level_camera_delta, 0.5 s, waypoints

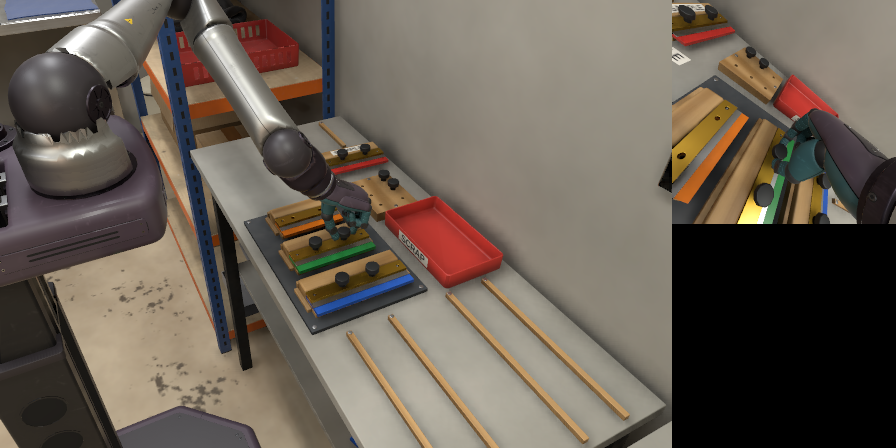R 17 648 822, 0 100 0, 89 0 46, 13, tips 15 27 125, 15 64 125, 6 45 69, -10 42 62, -22 41 55. Base. Camera 1552, 0 61 79, 100 0 0

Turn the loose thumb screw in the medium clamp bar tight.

R500500501500500500496t483505500i516497500m500500499r500500500l500500500 B500500500
